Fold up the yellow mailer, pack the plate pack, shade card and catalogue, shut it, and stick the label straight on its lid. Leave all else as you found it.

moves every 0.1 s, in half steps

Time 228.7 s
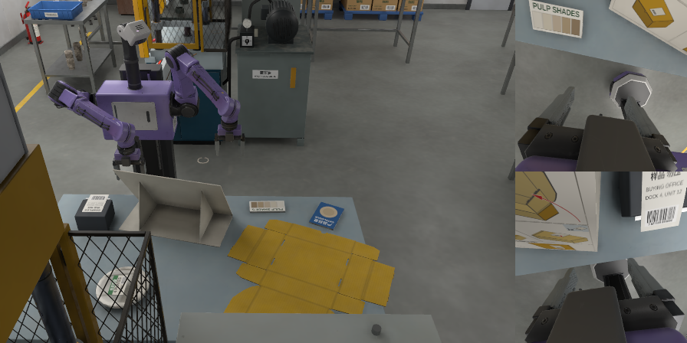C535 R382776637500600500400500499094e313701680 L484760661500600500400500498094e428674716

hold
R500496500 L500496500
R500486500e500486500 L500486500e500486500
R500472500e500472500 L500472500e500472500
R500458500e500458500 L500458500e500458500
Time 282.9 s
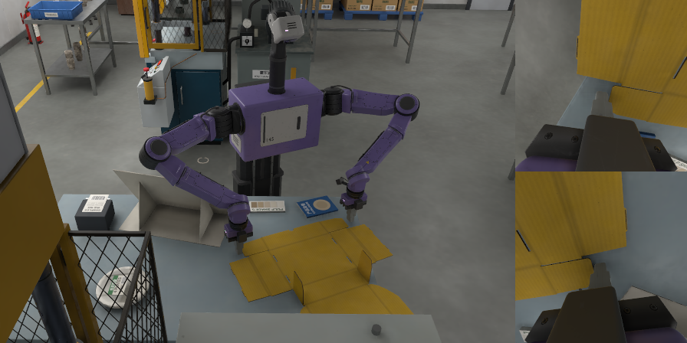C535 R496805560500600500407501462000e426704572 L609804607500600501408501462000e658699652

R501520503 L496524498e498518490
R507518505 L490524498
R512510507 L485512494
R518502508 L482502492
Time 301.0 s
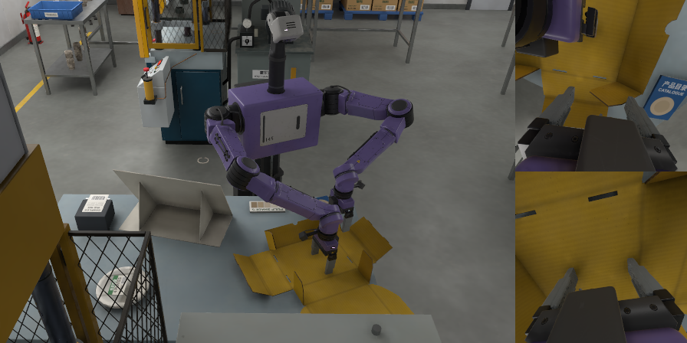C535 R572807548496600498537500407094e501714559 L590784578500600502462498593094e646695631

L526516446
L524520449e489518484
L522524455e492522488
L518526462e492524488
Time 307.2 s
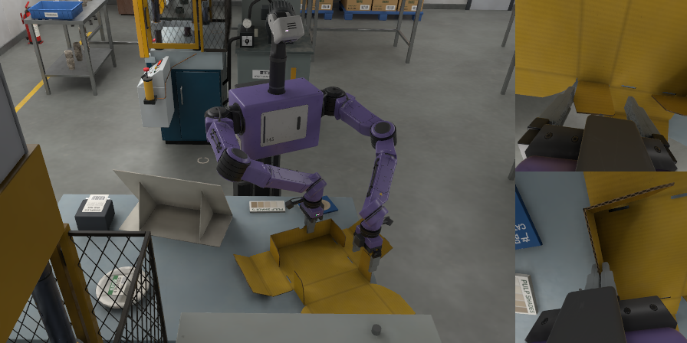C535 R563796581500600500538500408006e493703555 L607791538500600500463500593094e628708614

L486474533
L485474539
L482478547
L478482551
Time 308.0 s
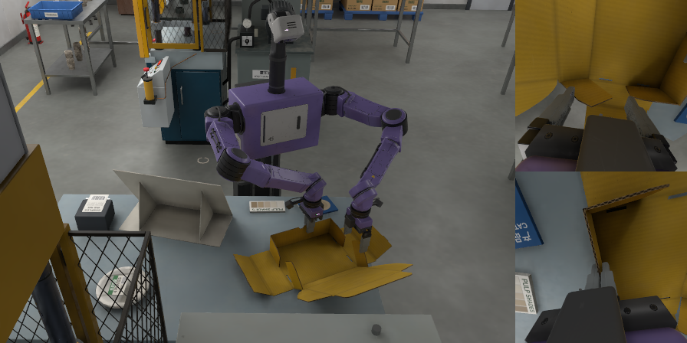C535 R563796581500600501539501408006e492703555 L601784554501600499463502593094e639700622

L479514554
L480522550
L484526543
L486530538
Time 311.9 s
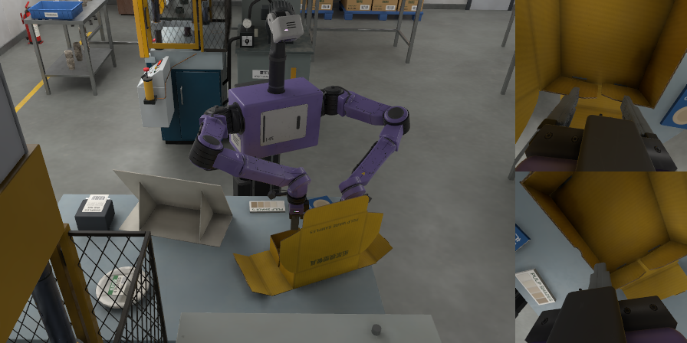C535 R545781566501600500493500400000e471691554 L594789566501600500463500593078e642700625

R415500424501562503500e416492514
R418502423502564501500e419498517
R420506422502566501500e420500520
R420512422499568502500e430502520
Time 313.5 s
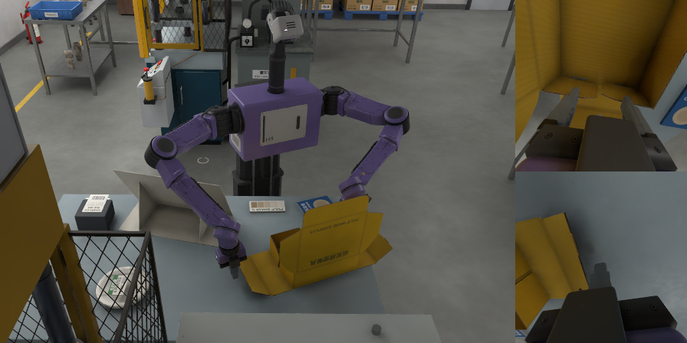C535 R493802526510599504408510463000e433700567 L594789566501600500463500593079e642700625

R503536497
hold
hold
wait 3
R504504495
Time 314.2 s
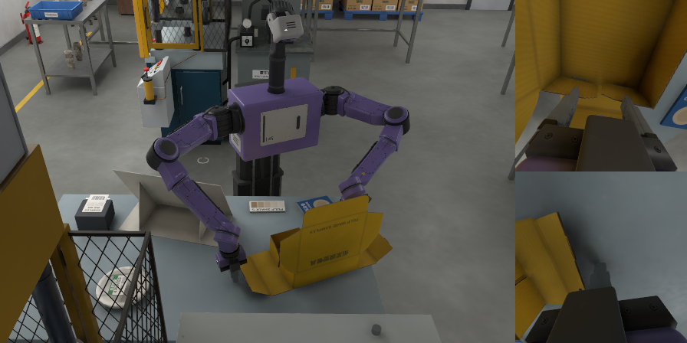C535 R493804526510599503408510463000e434702566 L594789566501600500463500593078e642700625

R505504493
hold
hold
hold
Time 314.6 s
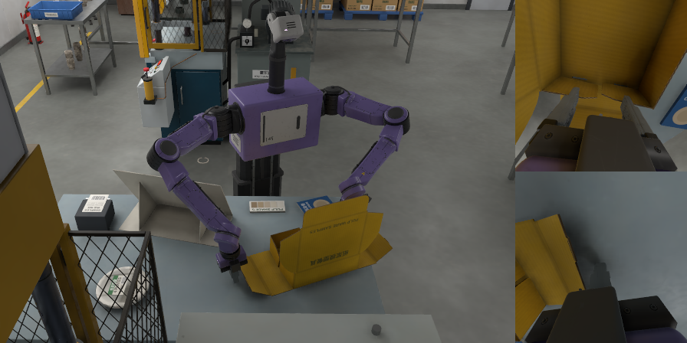C535 R494804525510599503408510463000e435702566 L594789566501600500463500593078e642700625

R516510503502500496500
R529514508504500491500
R536508511509500480500
R533492510513500469500
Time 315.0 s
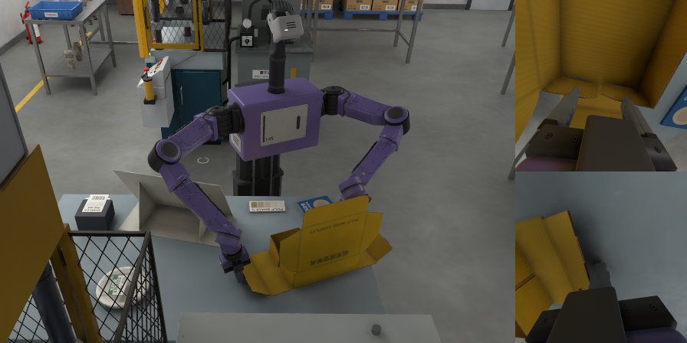C535 R498806527518598507409519464000e436703565 L594789566500600500463500593078e642700625

R531482509516500463500
R531476509516500463500
R535472509515500465500
R537470510515500465500e479518517
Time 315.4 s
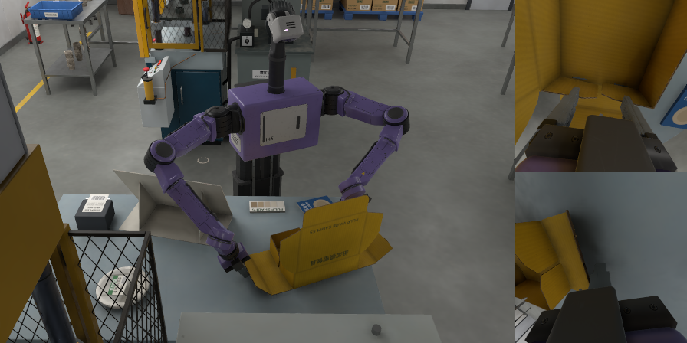C535 R504801529540590516416543467000e432705568 L594789566501600500463500593078e642700625

R539474510511500470500
R539480510507500479500
R539482510505500489500
R538478512
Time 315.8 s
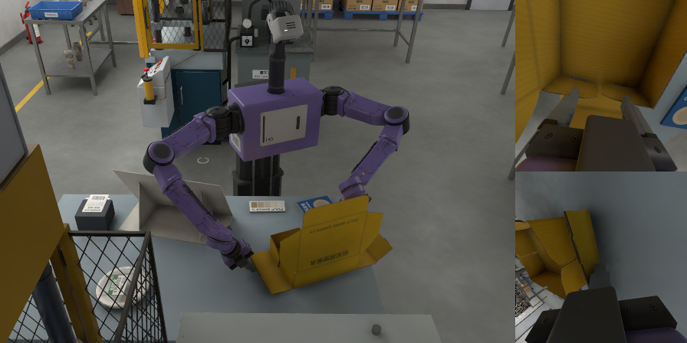C535 R510796532551584520422554469000e430707569 L594789566501600500463500593078e642700625

R542468514500500504500
R546460515498500510500
R548462514494500515500
R545470513494500515517
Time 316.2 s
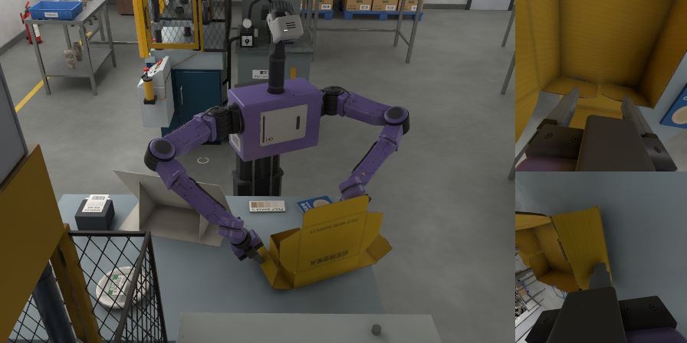C535 R517789535545587517419549468000e432703568 L594789566500600501463500593079e642700625

R545480513494500515500
R546490514497500512531
R546504514499500508500e530494480
R548514514500500504534
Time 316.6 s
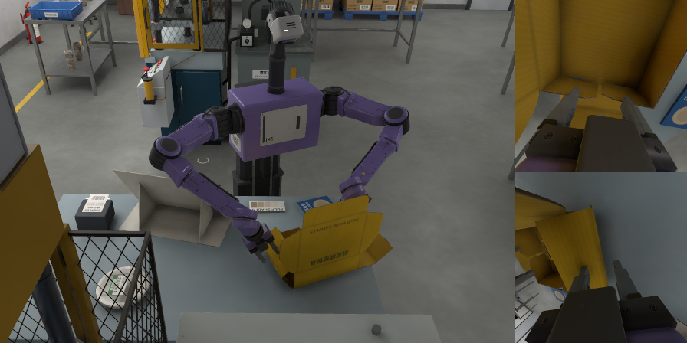C535 R525787538540590516416543467060e437700565 L594789566501600500463500593079e642700625

R563522521
R580522526497500501514
R578526525491502505500e568494468
R563530516483506508486e559488475
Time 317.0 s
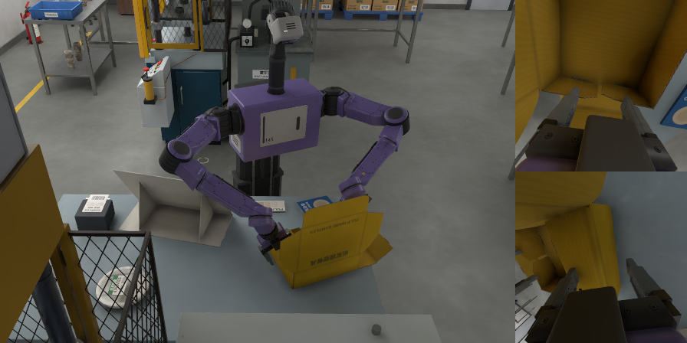C535 R538791543539591513415541466090e447699559 L594789566501600500463500593079e642700625

R539536506475508513500
R517538496470508520486
R500538489467506525500
R491536485467504527488e558476488
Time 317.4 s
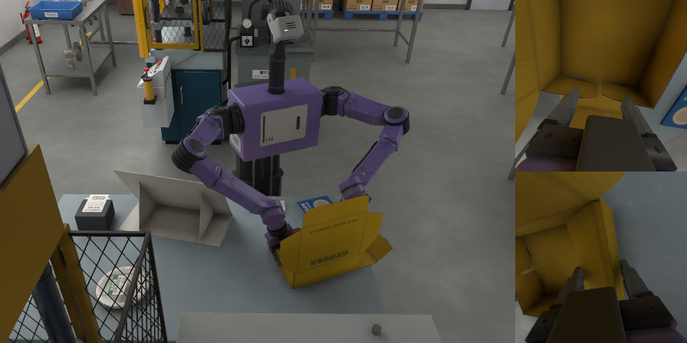C535 R540797543527596493410523464057e458695556 L594789566501600500463500593078e642700625

R489532484463504525500e557488490
R490530483461504520488
R493526482459504515500
R495524482464502508492
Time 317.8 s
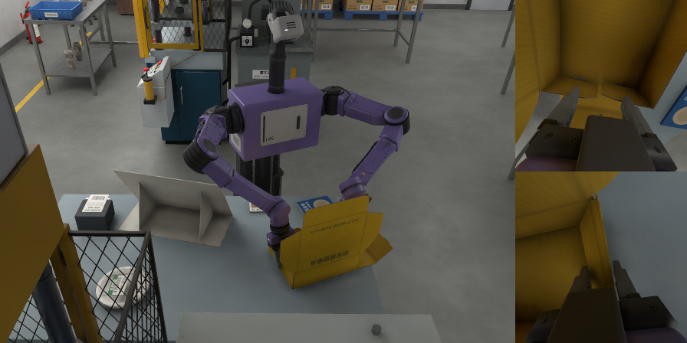C535 R538802540516594469407504463036e467694554 L594789566500600500463500593078e642700625

R493516486475502502500
R491510490488500502490
R489504491497500501489
R487504490
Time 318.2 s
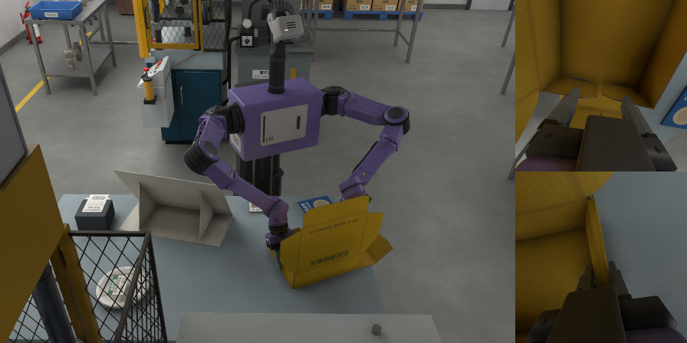C535 R538803539517591463407502463028e468695554 L594789566500600500463500593078e642700625

R489504491
hold
R494504493498502504490
R494504493498502504490
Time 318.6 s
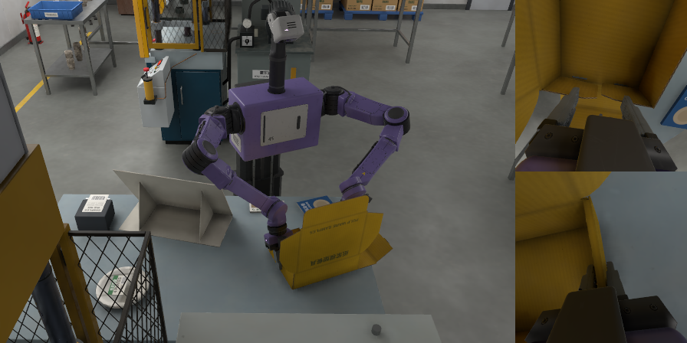C535 R537803539517591463407503463021e466695554 L595789566500600500463500593078e642700625

R496504494499500506490
R498504495499500506500
R500504496499500506491
hold
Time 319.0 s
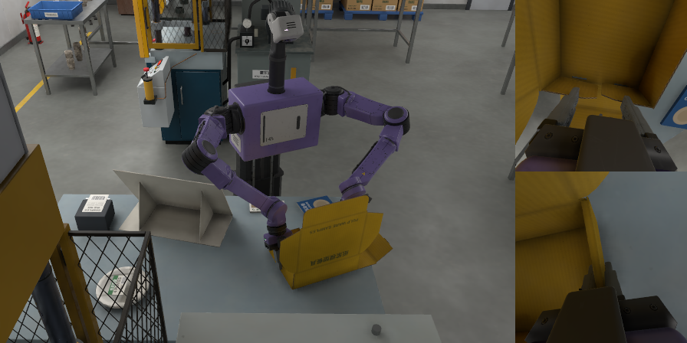C535 R536802539517591462407502463016e466695554 L594789566501600500463500593078e642700625

hold
hold
R502506496501500503510
R502508496499500502507
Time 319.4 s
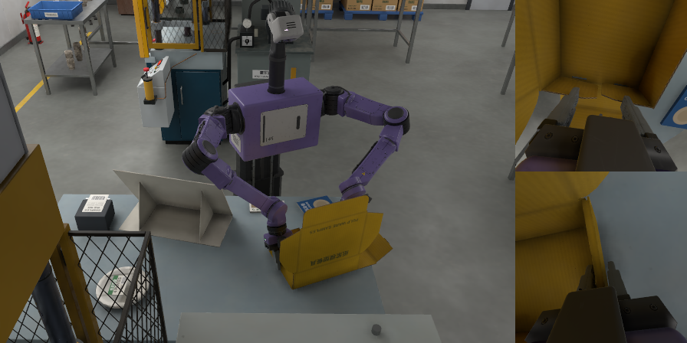C535 R536803539516591462407501463026e467695554 L594789566501600500463500593078e642700625

hold
R499506497499500502486
hold
R501504498501500503500
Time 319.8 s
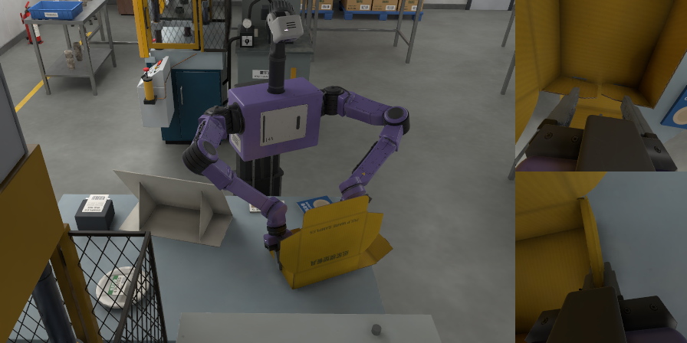C535 R536803538516591462407500463013e467695554 L594789566501600500463500593078e642700625

hold
hold
R503504499502500501495
R503504499502500501504
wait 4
R502506496498500499509
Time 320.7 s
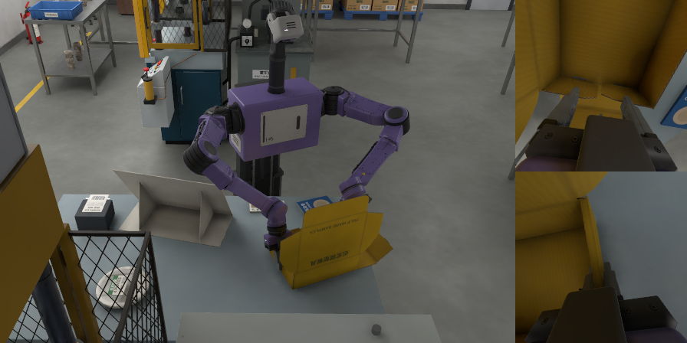C535 R536803538515591461407500463013e467695554 L594789566501600500463500593078e642700625

R502508496496500498500
R500514496494500498500
R498520495493502497500
R498524495493502497500
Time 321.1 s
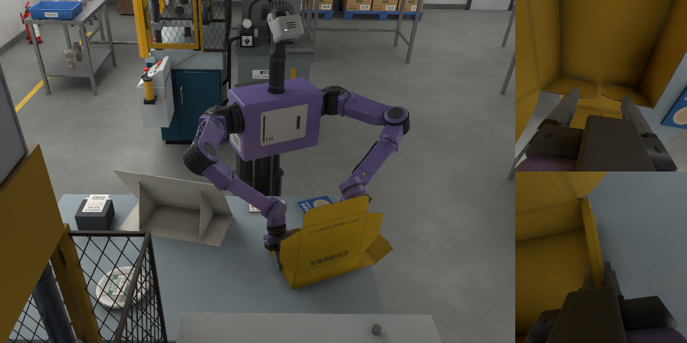C535 R536803538517590459407500463014e467696554 L594789566500600500463500593079e642700625

R495526496
R495526496494500498500
hold
hold
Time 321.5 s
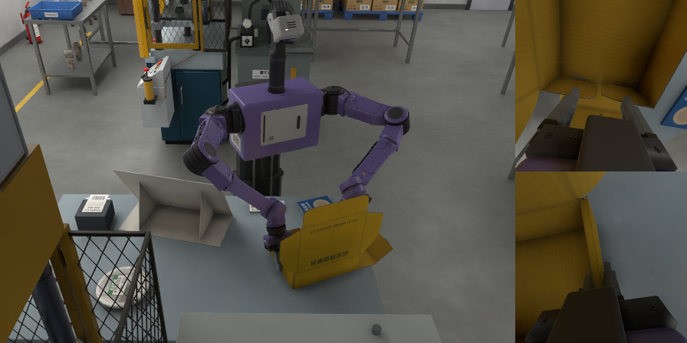C535 R536804538517589458407500463014e467697554 L595789566500600500463500593078e642700625

hold
R500518496498500499500 L512484503502496501500
R502514496 L525456507502490501500
L539452510500468500500e525470533
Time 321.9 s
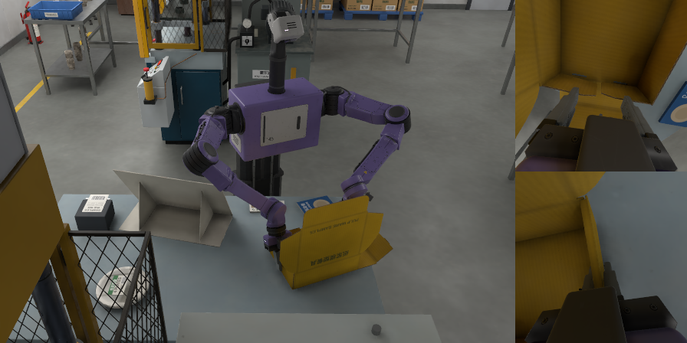C535 R536804538517589458407500463014e467697554 L596786567500600500461500592079e643698627

R502514496498500499500 L546472514501444498460
L551494518501428498460
L551502518502424501460
L551502518502424501460e521488533
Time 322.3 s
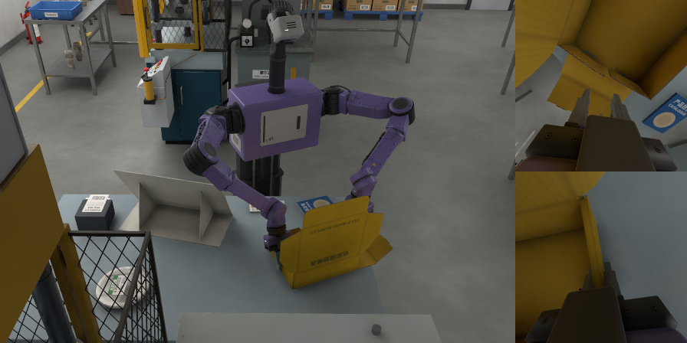C535 R536804538517590459407500463014e467696554 L605782570500600500428500570039e648693633

L551502518500424500461e519488532
L553504519500424500500e520492535
L557506518502424501500e521494537
L567518522502424505500
